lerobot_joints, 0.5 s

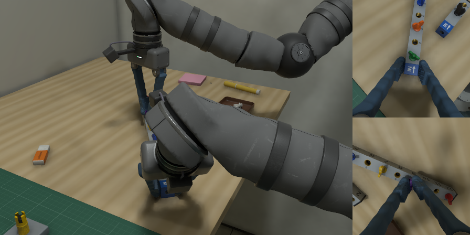R joints 47 -14 20 71 94 148 68, 633 -236 845, 0 0 -100, 59 -80 0, 4. L joints 45 13 -35 68 95 -101 -29, 624 25 820, 2 -59 -81, -100 -4 0, 24. Camera 686 507 1207, -14 -88 -46, -99 15 1
{"right_j1.pos": 47.2, "right_j2.pos": -13.7, "right_j3.pos": 20.5, "right_j4.pos": 71.0, "right_j5.pos": 94.1, "right_j6.pos": 147.5, "right_j7.pos": 68.4, "right_grip.pos": 3, "left_j1.pos": 45.3, "left_j2.pos": 12.6, "left_j3.pos": -35.0, "left_j4.pos": 68.2, "left_j5.pos": 95.2, "left_j6.pos": -100.7, "left_j7.pos": -28.6, "left_grip.pos": 19}

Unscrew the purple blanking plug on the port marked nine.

{"right_j1.pos": 46.2, "right_j2.pos": -11.0, "right_j3.pos": 15.7, "right_j4.pos": 71.2, "right_j5.pos": 96.6, "right_j6.pos": 150.9, "right_j7.pos": -4.6, "right_grip.pos": 0, "left_j1.pos": 45.3, "left_j2.pos": 12.5, "left_j3.pos": -35.0, "left_j4.pos": 68.2, "left_j5.pos": 95.2, "left_j6.pos": -100.7, "left_j7.pos": -28.6, "left_grip.pos": 0}
